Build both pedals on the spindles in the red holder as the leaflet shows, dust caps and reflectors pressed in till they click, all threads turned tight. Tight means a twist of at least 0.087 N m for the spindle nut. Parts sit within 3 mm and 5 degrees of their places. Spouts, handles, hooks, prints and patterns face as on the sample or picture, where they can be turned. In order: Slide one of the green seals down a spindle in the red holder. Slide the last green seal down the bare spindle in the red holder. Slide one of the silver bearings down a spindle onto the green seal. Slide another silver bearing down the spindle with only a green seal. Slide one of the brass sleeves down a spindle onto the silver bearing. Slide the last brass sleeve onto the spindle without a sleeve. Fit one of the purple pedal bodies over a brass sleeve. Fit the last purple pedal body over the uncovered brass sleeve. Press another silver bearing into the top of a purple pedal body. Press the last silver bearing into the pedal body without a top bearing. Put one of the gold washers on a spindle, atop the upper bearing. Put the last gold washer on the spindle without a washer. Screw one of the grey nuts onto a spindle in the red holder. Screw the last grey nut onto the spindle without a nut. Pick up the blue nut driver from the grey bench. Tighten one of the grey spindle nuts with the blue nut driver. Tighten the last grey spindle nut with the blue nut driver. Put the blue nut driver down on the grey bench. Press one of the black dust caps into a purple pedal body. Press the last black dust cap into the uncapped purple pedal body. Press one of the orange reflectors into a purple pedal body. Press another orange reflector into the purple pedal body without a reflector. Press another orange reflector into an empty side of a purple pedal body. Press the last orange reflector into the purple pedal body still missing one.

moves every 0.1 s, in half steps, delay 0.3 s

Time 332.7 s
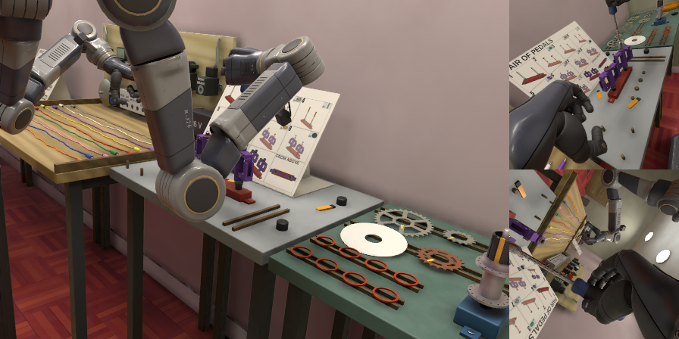C517 R498524495507517598400507506023t515526624i520562625m504565625r488566621l473562608e480561409 L421553538521593471402520495014t518473606i517433608m506456574r490460566l479461560e357556500

R495500498500518500500
R493500499500530500500
R495500498500522500500
Rt502540482l499499500
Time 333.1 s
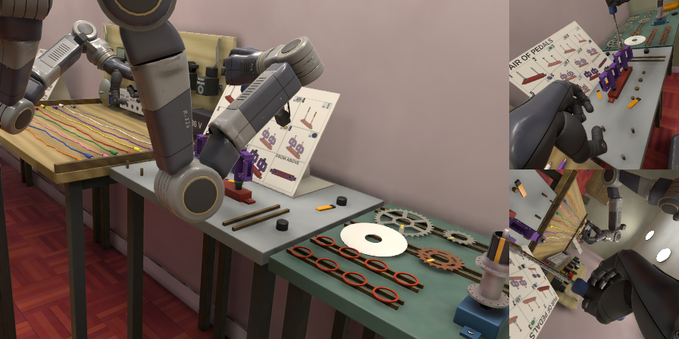C517 R498524495509517598401507508023t515526624i520562625m504565625r487566621l473562608e477562408 L421553538521593471402520495014t518473606i517433608m506456574r490460566l479461560e357556500

hold
hold
R501498497500498500500
R501498497500494500500
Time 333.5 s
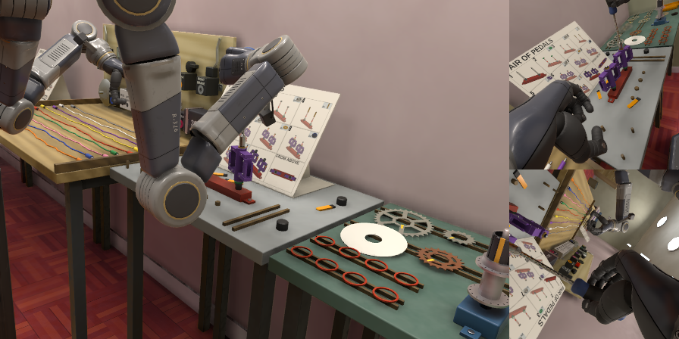C517 R498524495521518596402506520023t515526624i520562625m504565625r487566621l473562608e473563407 L421553538521593471402520495014t518473606i517433608m506456574r490460566l479461560e357556500

R503496497499488498500
R503492497499482498500
R503484497500482500500
R503476497500486500500
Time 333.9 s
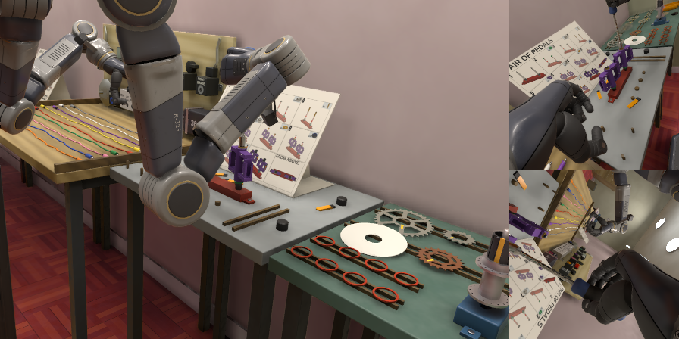C517 R498524495517518597402506516023t515526624i520562625m504565625r487566621l473562609e476562408 L421553538521593471402520495014t518473606i517433608m506456574r490460566l479461560e357556500

R499458498496496502500
R497440499493508503500
R495424498488518503500
R495412498484524504500
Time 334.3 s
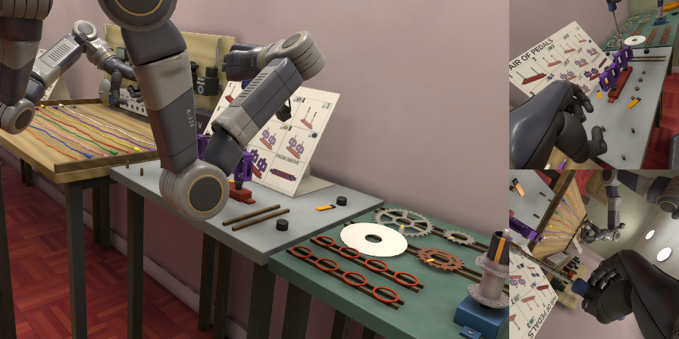C517 R498520495506519598400507505023t515526624i520563625m504566625r487566621l473562609e485559411 L421553538521593471402520495014t518473606i517433608m506456574r490460566l479461560e357556500

R495406498483528505500
R496404500483530507500
R494404500483532507500e594400546
R494402500483532505500
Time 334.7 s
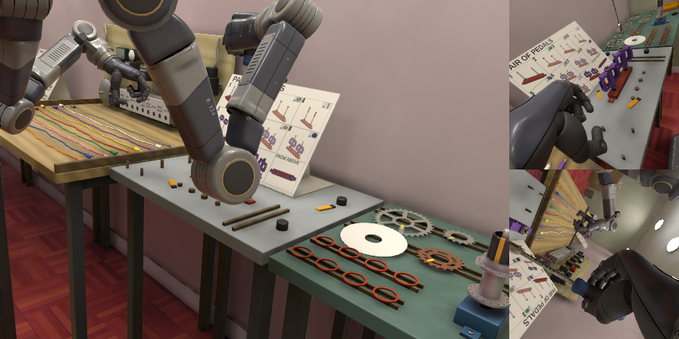C517 R498503495519529594402505518023t515526624i520563625m504566625r487566621l473562609e501550418 L421553537521593471402520495014t518473606i517433608m506456574r490460566l479461560e357556500

R493402499483530505500
R496402500483530507500e565356538
R500408500484530509500e557350507
R507416497486530508500e546356479
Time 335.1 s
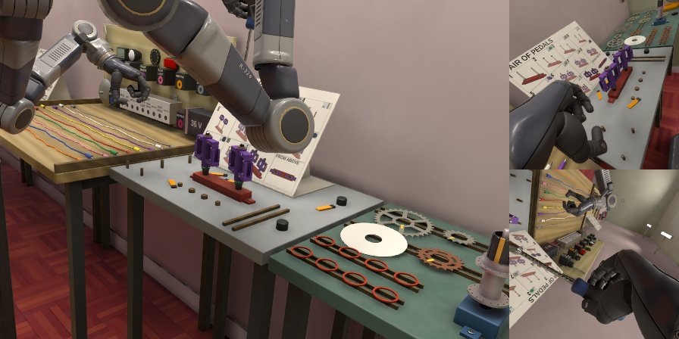C517 R498483495538542582409506540023t515526624i520563625m504566625r487566621l473562609e521524429 L421553538521593471402520495014t518473606i517433608m506456574r490460566l479461560e357556499

R527432491487530510500t502539483l500498500e533380459
R546452490487530512500e520414459
R566472486488530513500e513448453
R580488485488530513500e512466445
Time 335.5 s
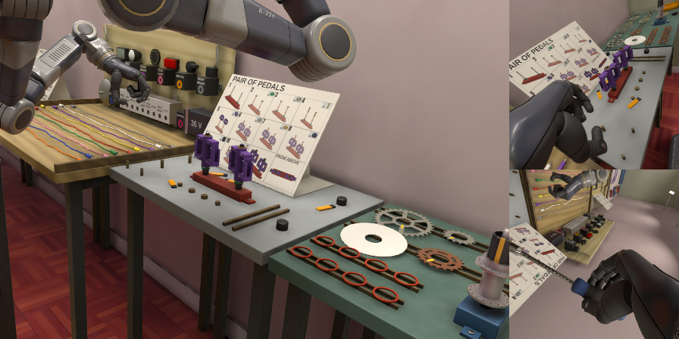C517 R500464495553555565420507559023t515526624i520563625m504566625r487566621l473562609e531493427 L421553538521593471402520496014t518473606i517433608m506456574r490460566l479461560e357556499

R588494482488530513500l500497499e509478453
R588496482491530515500e504484468
R577508483491530515500e503490471
R564524487488532513500e503486464
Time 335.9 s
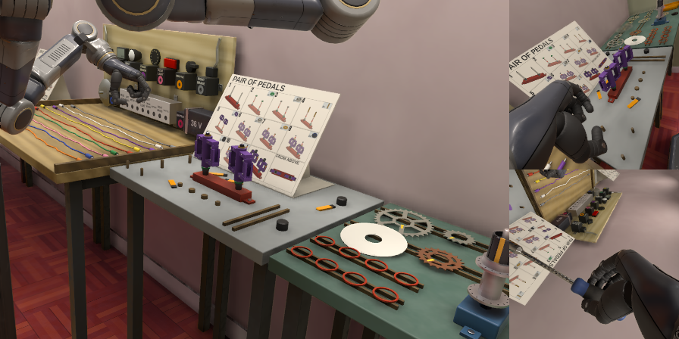C517 R516460491559566546435506576023t515526624i520563625m504566625r487566621l473561609e533484416 L421553538521593471402520495014t518473606i517433608m506456574r490460566l479461560e357556500

R543542493488530513500e502494469
R524560496491530515500
R513576499492530516500
R504586500493530516500
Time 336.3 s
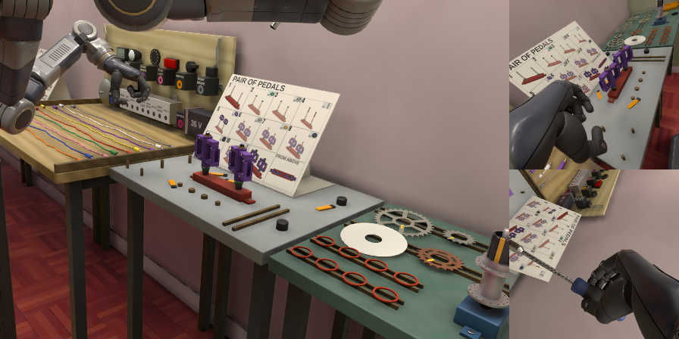C517 R532464488560576526454506588023t516526624i520563625m504566625r487565621l473560608e534481409 L421553537521593471402520495014t518473606i517433608m506456574r490460566l479461560e357556500

R498590501496530517500
R498590501499530518500e499548492
R500588500499530520500
R502588499499530520500t500539483i500480492m501489496r500497500
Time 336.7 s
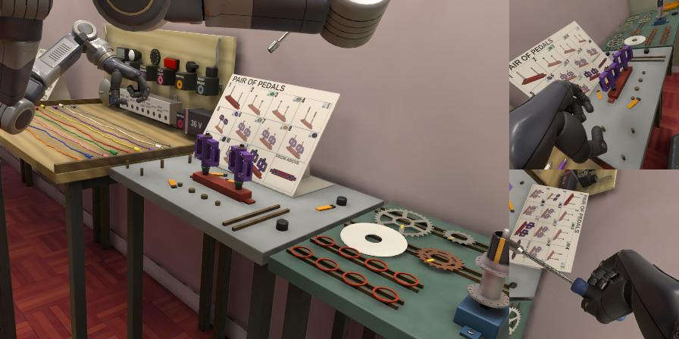C517 R534482487554584508474507596023t516526624i520563625m504566625r487565621l473560608e534491408 L421553538521593471402520495014t518473606i517433608m506456574r490460566l479461560e357556500

R500590500497530519500
R501590502497530519500
R501590502499530518500r501495499e489550494
R502588499501530519500e487552488
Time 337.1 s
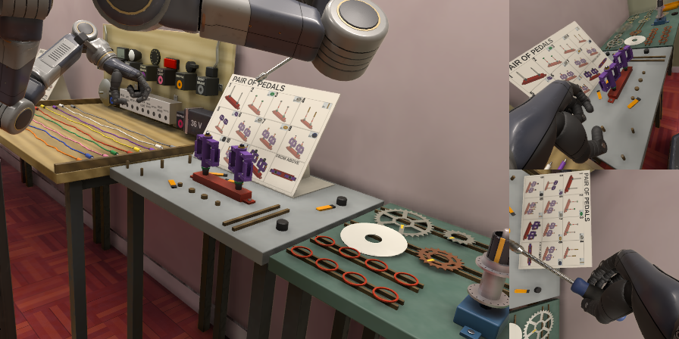C517 R534502487541591496496506600023t516526624i521563625m504566625r487566622l473561608e533503406 L421553537521593471402520495014t518473606i517433608m506456574r490460566l479461560e357556500

R503588497501530519500e482556488
R501590497503530518500e478560488
R502590499505530517500e474562485
R502590499507530517500e467568483
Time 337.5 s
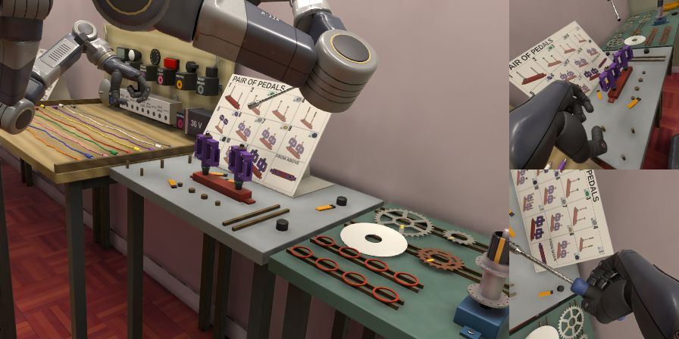C517 R534523488526596488518508598023t516526624i522562625m504566625r488565622l473561608e530515404 L421553538521593471402520495014t518473606i517433608m506456574r490460566l479461560e357556500

R501590497509530516500e457576485
R501590497511530515500
R503590497511530515500
R503590497509530516500
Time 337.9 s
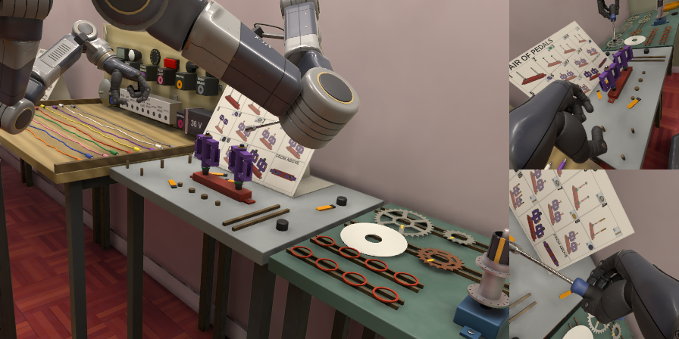C517 R535544488510599487539508592023t516526624i522562625m504566625r488565622l473561608e522530401 L421553538521593471402520495014t518473606i517433608m506456574r490460566l479461560e357556500

R502590495509530516500
R503588497511528515500e448548484
R501580497510526513500l501498500e454538488
R500568496507524512500
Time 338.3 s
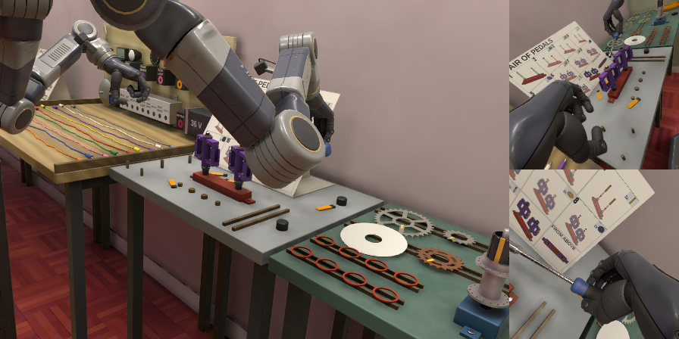C517 R535564488495600494558508581023t516526624i522562625m504566625r488565622l473561608e511543398 L421553537521593471402520495014t518473606i517433608m506456574r490460566l479461560e357556500

R500548496506516508500
R499528498504510505500
R499512498
hold
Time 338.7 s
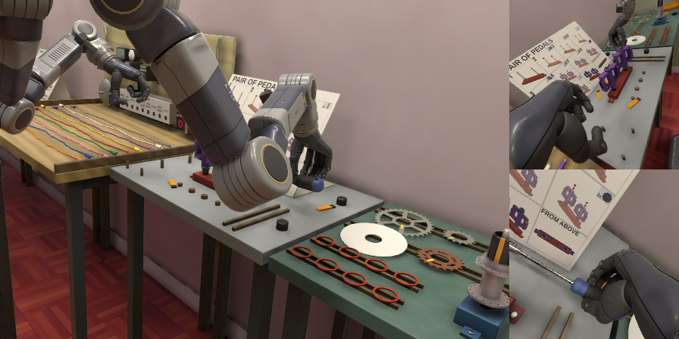C517 R535581487484599502572510569023t516526624i522562625m504566625r488566622l474561609e502551396 L421553537521593471402520495014t518473606i517433608m506456574r490460566l479461560e357556500

R499498498
hold
R499498498501500502500
R499506498
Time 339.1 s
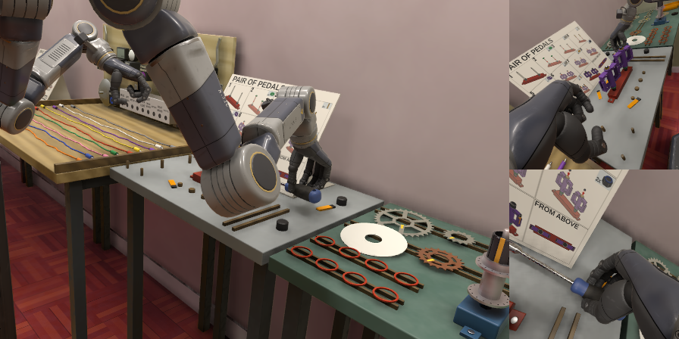C517 R535584487483599503574510567023t516526624i522562625m504566625r488566622l474561609e501551396 L421553538521593471402520495014t518473606i517433608m506456574r490460566l479461560e357556500

R499516498503500501500
R499524498503500503500
R499528498
R499526498
R499520498
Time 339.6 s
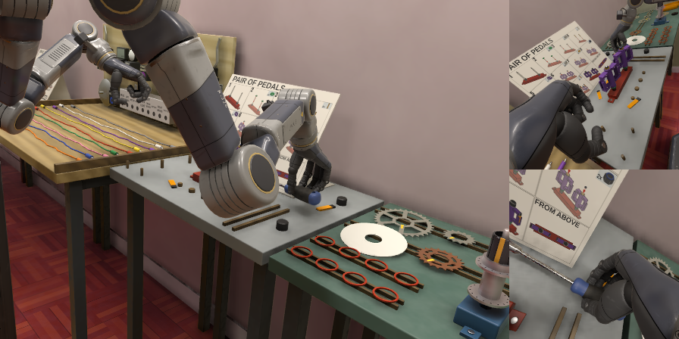C517 R535586488482598504573510567023t516526624i522562625m504566625r488566622l474561609e499552395 L421553538521593471402520495014t518473606i517433608m506456574r490460566l479461560e357556500

R499512498
R499506498
R499502498
hold
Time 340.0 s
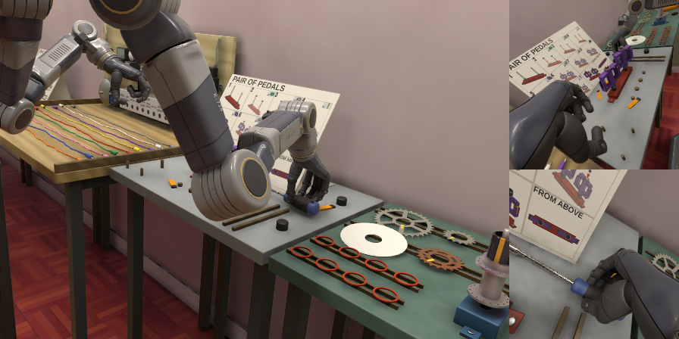C517 R535592488481598505573511567023t516526624i522562625m504566625r488566622l474561609e497554395 L421553538521593471402520495014t518473606i517433608m506456574r490460566l479461560e357556500

hold
Rt499521494i499490497m500495499r500497499l500499500
Rt499500500i500499500m500499500r500499500l500500501
Rt500499500i500502500m500501500r500502500l500502500
Rt500498500i500503500m500503500r500503500l500503500
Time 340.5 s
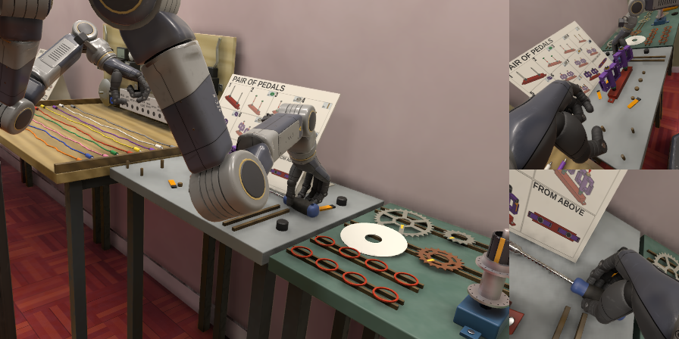C517 R535592488481598505573511567023t516526624i522563625m504566625r488566622l474561609e497554395 L421553538521593471402520495014t518473606i517433608m506456574r490460566l479461560e357556500

Rt500498500i500504500m500504500r500505500l500504499
Rt500494499i500508500m500508499r500508500l500512500
Rt499495500i500508500l499511500
Rt499497500i499506500m500503500l499509500
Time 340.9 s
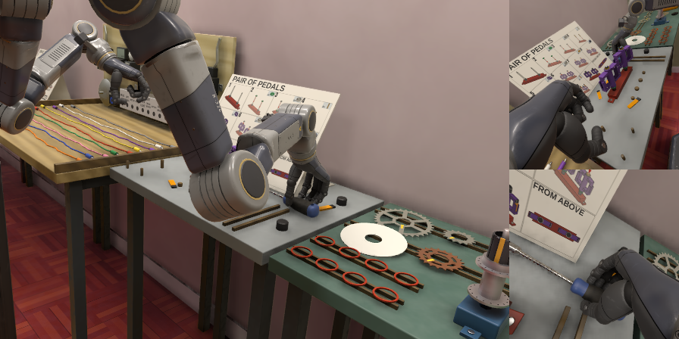C517 R535592488481598505573511567029t516523625i522566625m504569626r488569622l474564609e497554395 L421553537521593471402520495014t518473606i517433608m506456574r490460566l479461560e357556500

Rt499500500r500501499l499504500
hold
Rt500501500
Rt500501500
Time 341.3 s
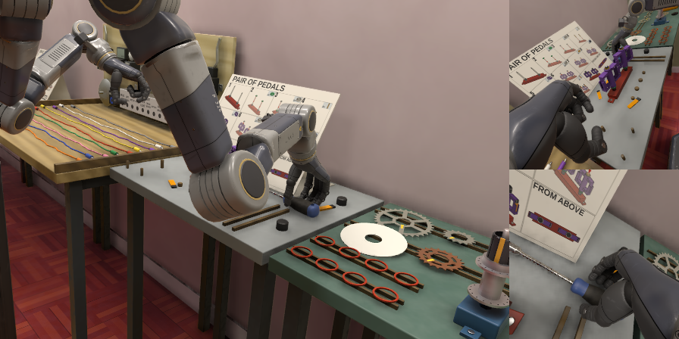C517 R535592488481598505573511567040t515519624i521573625m504574625r488575621l473576609e497554395 L421553538521593471402520495014t518473606i517433608m506456574r490460566l479461560e357556500

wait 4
R499480498
R499462498e521488498
R500456500
R499460498
R497474499
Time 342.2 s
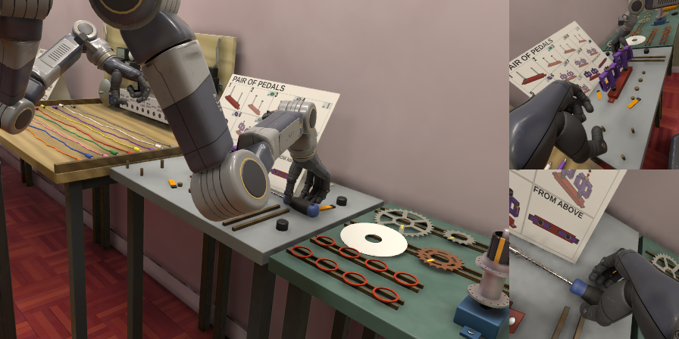C517 R535588488481598505573511567039t515519624i521573625m504574625r488575621l473576609e498553395 L421553538521593471402520495014t518473606i517433608m506456574r490460566l479461560e357556500

hold
hold
hold
L499500498
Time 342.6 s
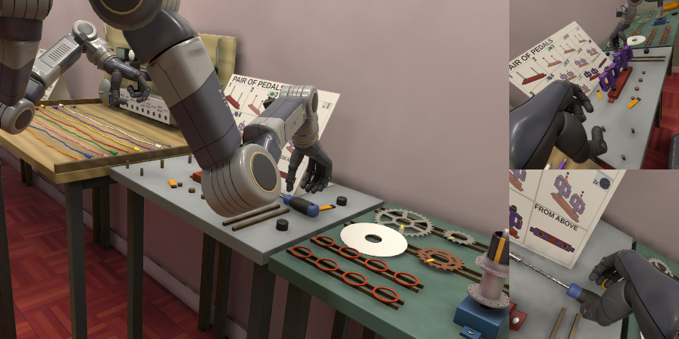C517 R535583488481598505573511567039t515519624i521574625m504574625r488575621l473576609e501551395 L421553538521593471402520495014t518473606i517433608m506456574r490460566l479461560e357556500

R499502498e497492499 L499502498e504496494
Re495486498 Le505490487
Re491482499 Le507484484
Re488478498 Le510480481
Re487474499 Le511476478
Re485470500 Le512472478
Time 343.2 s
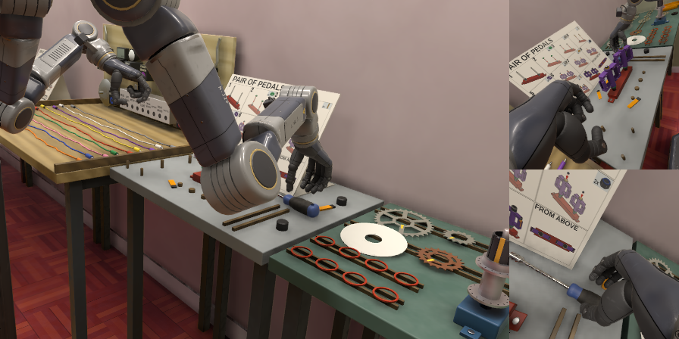C517 R535583488481598505573511567039t515519624i521574625m504574625r488575621l473576609e500549395 L421553538521593471402520495014t518473606i517433608m506456574r490460566l479461560e358554497

R499500498e487468499 Le512470478
Re487468501 Le512470478
Re489470500 Le511472480
Re492472501 Le509474485
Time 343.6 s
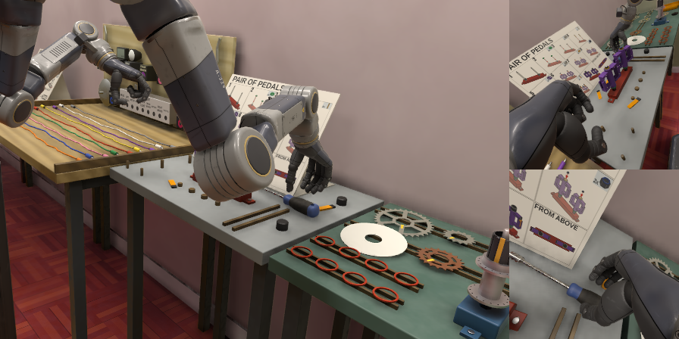C517 R535583488481598505573511567039t515519624i521574625m504574625r488575621l473576609e497542395 L421553538521593471402520495014t518473606i517433608m506456574r490460566l479461560e361548493

R499498498e494478500 L499498498e508478488
Re494482502 Le505482491
hold
hold
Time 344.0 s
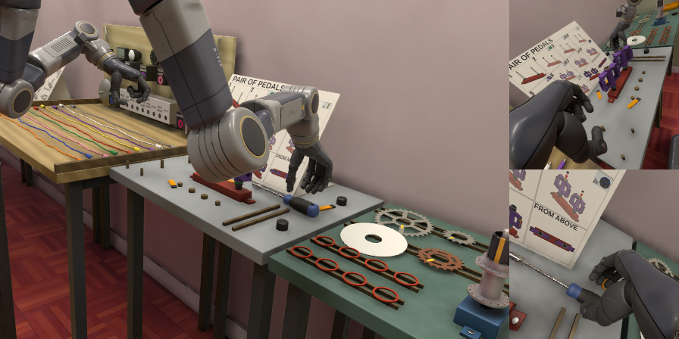C517 R535583488481598505573511567039t515519624i521574625m504574625r488575621l473576609e495536395 L421553537521593471402520496014t518473606i517433608m506456574r490460566l479461560e363542489

hold
hold
Ri500501500
Rt500496501i500506501m500503500r500498500
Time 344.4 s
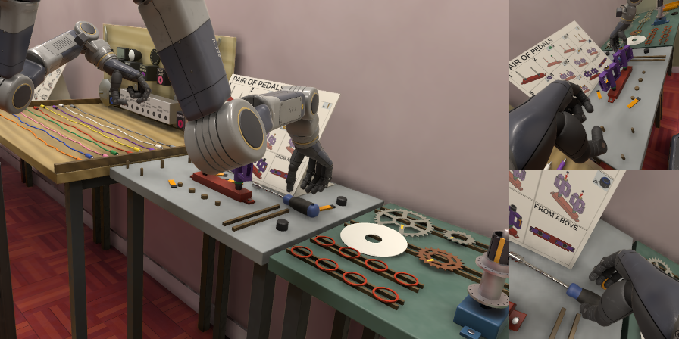C517 R535583488481598505573511567039t515519624i521574625m504574625r488575621l473576609e494536395 L421553537521593471402520495014t518473606i517433608m506456574r490460566l479461560e363541488

Rt500486502i501517502m500511501r500485493l501492499
Rt500476500i502522501m501523501r501471476l504475489
Rt500474498i502521499m502528500r502469457l506463467
Rt500481497i502517497m502522499r502481455l504472458
Rr501494470l502489464
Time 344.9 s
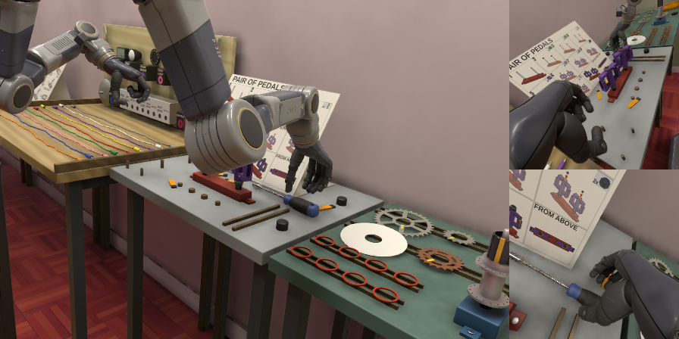C517 R535583488481598505573511567065t515507626i522589627m504584627r488559613l474566607e494535395 L421553537521593471402520495014t518473606i517433608m506456574r490460566l479461560e363541488

Rl501499483
Rr500500495l501500496
Rt500504501i500495500m500495499r500500498l500500497 L499498498498500501500
R498496494t500511501i500488500m500488499 L499498498496500506500
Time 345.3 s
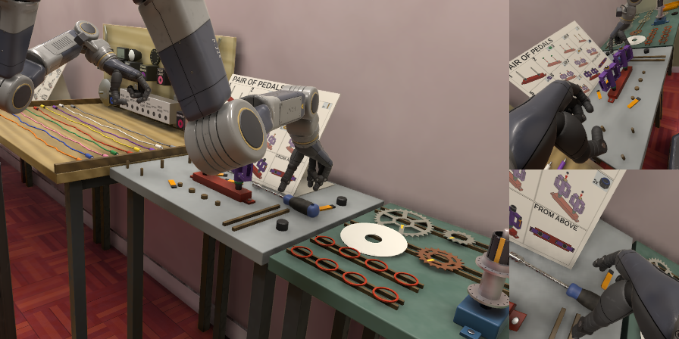C517 R535583488481598505573511567096t515488623i524604625m506606626r490540568l479539563e494535395 L421553537521593471402520495014t518473606i517433608m506456574r490460566l479461560e363541488

R495496489499502498500t500511501i500489500m500489500 L500498500489500511500
R493494483498504496500t500513500m500487500 L501498502482500518500
R491492478498506496500t500511500i500492499m500487500 L501498502477500522500
R489490472498510496500t500512500i500488500m500488500 L501498502480500519500
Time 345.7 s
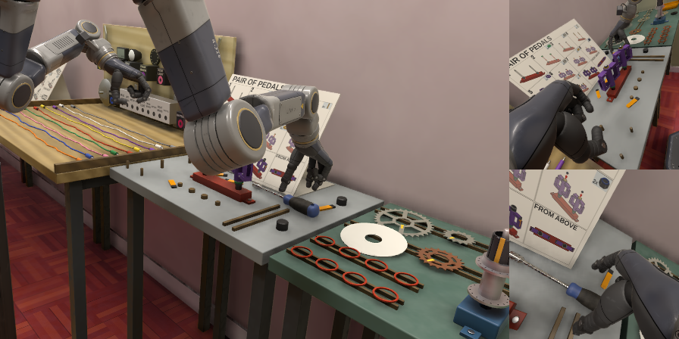C517 R535583487482598505574510567082t515497624i523593626m506596625r490540566l478539560e493536394 L421553537517593467401516495014t518473606i517433608m506456574r490460566l479461560e362540491

R487490469498510496500t500513500i500488500m500488500 L500498500488500513500
R486488467498510494500t500511500i500488500m500488500 L499498498494500507500
R488490466498510494500t500510500i500490500m500490500
R488494466498510494500t500503500i500495500m500495500
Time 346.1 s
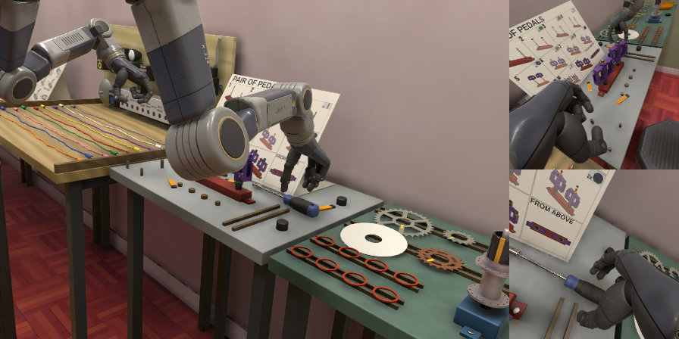C517 R533581481485599505578509562055t515511624i523581625m506582625r490540566l478539560e485539392 L421553538503589454400501494014t518473606i517433608m506456574r490460566l479461560e359537500

R486496467496510495500t500502500i500496500m500497500e448510500
R486498467496510495500t500503500e440510507
R488500466498510494500t500504499i500497499m500497499l501500499e427512517
R488500470498508496500t501515497i499492498m500493498r500500497l501500497e439508514
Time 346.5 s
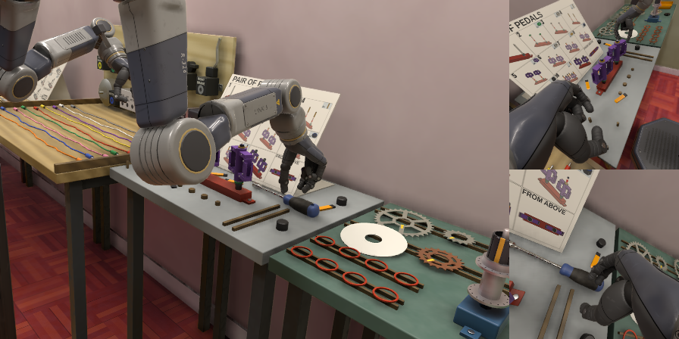C517 R530579474490599504583506555039t515519624i523573625m506572625r490540566l478539560e473542392 L421553538503588453400500494014t518473606i517433608m506456574r490460566l479461560e359536501

R492498475498508496500t500504500i500498500m500498500r500501500l500500499e479498487
R491502473498508496500t500498501i500502501m500502501r500500501
R489508468497508497500i501505501l500500501
R488510466496510495500e538480435
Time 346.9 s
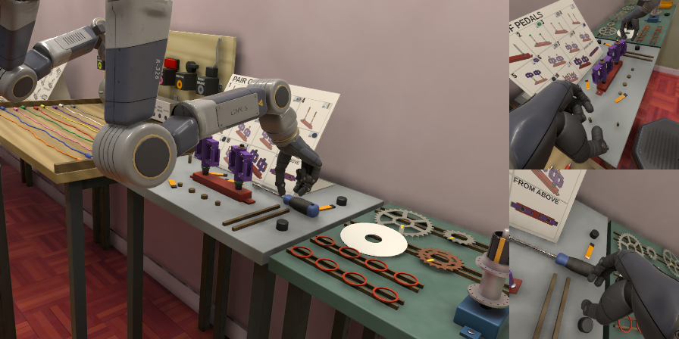C517 R528579468494600503587504549023t516529623i523566624m506567624r490540564l479539558e462543392 L421553538503588453400500494014t518473606i517433608m506456574r490460566l479461560e359536501

R486510467498510494500e541476438
R487510469498510496500e533476450
R489508472498510496500e522480463
R491506478498506496500e515484474
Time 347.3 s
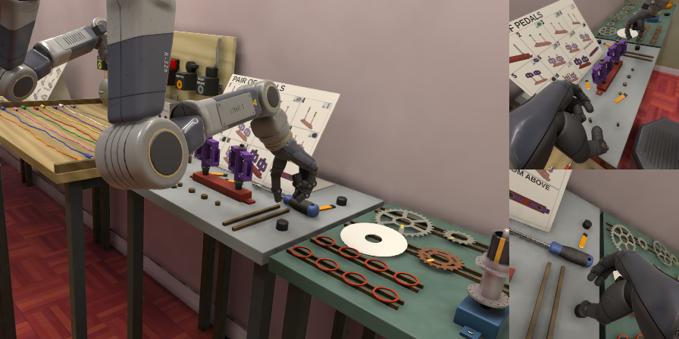C517 R526581462498600501590502543033t515523625i524571625m506571625r490540566l478539559e470539378 L421553537503588453400500494014t518473606i517433608m506456574r490460566l479461560e359536501

R494504485499504498500e515490483
R496502491e513492490
hold
hold
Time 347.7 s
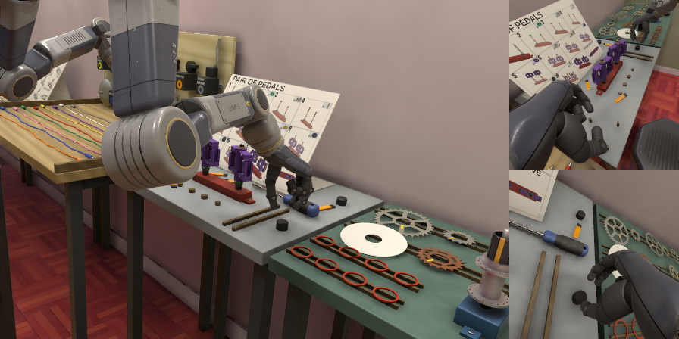C517 R524583457500600501593500538034t515523625i524571625m506571625r490540566l478539559e474535371 L421553538503588453400500494014t518473606i517433608m506456574r490460566l479461560e359536501

hold
R500508500e505500502
R500518500e513496501
R500528500499502498500e523492497
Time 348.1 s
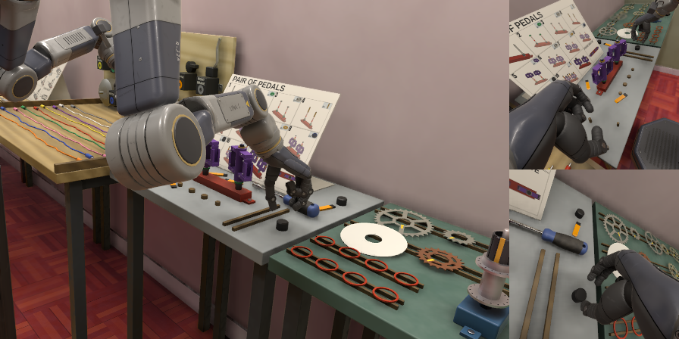C517 R524583457500600501593500538034t515523625i524571625m506571625r490540566l478539559e475535371 L421553538503588453400500494014t518473606i517433608m506456574r490460566l479461560e359536501

R500534500e527490498
R500532500500500500500e523492499
R499526498t500506500i500497500m500496500e517494499
R499518498i500496500m500495500e517494499
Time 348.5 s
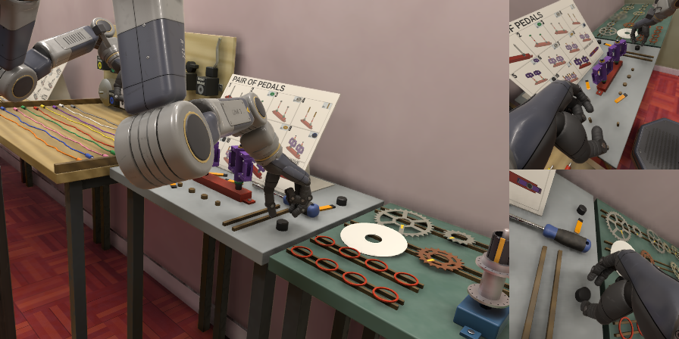C517 R524589457501600500593499537034t515523625i524571625m506571625r490540566l478539559e479533370 L421553538503588453400500494014t518473606i517433608m506456574r490460566l479461560e359536501

R497510499t500506500i500496500m500495500e515494500
Rt500505500i500496500m500495500e509496501
Rt500505500i500496500m500495500
Rt500499500i500496500m501500500
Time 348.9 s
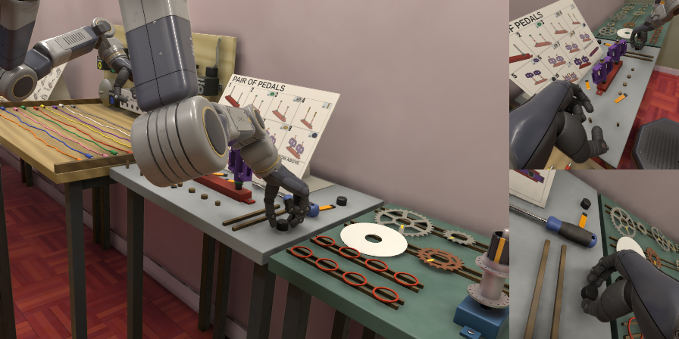C517 R524593457500600500593500537024t515528625i524568625m506567625r490540566l478539559e483532370 L421553538503588453400500494014t518473606i517433608m506456574r490460566l479461560e359536501

Ri500496500m500501499
Ri500495500
Rt500504499i499500500m500498500
Rt501511497i499499499m500495499r500500498l500500499
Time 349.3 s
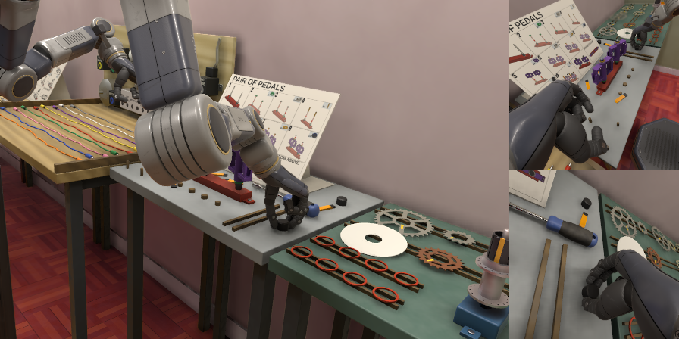C517 R524593457500600500593500537022t515528625i524564625m507566625r490540566l478539559e483531370 L421553538503588453400500494014t518473606i517433608m506456574r490460566l479461560e359536501

Rt501514497i499498499m500494499r500500497l501500497
Rt501513497i499495499m499494498
R499496498t501514496i499493498m499493497r500500497l501501497e508498499
R499494498t501514496i499492498m499491497r500500497l501501497e516494498
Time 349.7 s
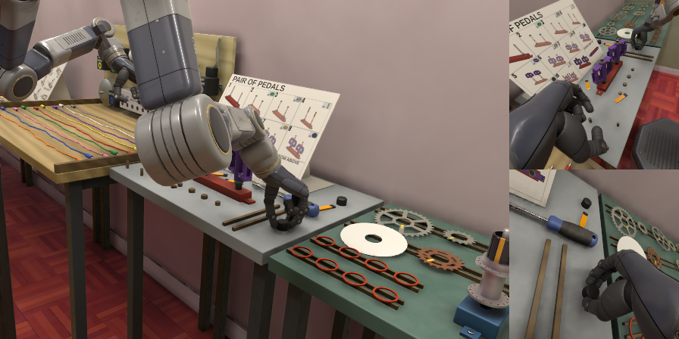C517 R524593457500600500593500537019t515530624i523564625m507565625r490540565l478539558e483531370 L421553538503588453400500494014t518473606i517433608m506456574r490460566l479461560e359536501

R498486501t501515496e521490498
R497476503500498500500m500491497r500500497l500500498e521488498
R493460509500494500500t500516495l500500498e520490501
R487444516500492500500r500501497l500500498
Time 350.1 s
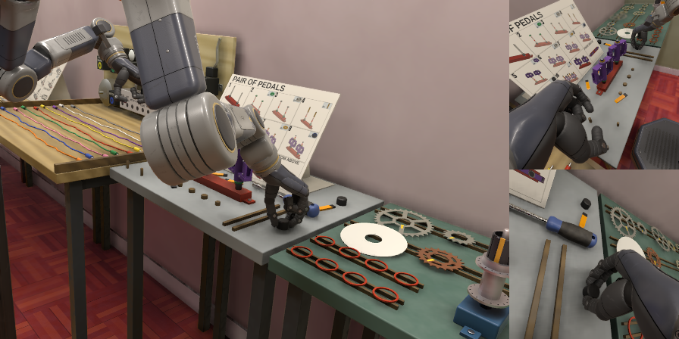C517 R524592457500600500593500537018t516531624i523562625m506565625r490540561l479540554e486530369 L421553538503588453400500494014t518473606i517433608m506456574r490460566l479461560e359536501

R482430525500488500500i499493497m500491496l500501498
R480420530500484500500t501517494i499492497r500501498
R476414531500484500500m500490496r500501498
R475414534500484500500t501518494l500501499e512512534
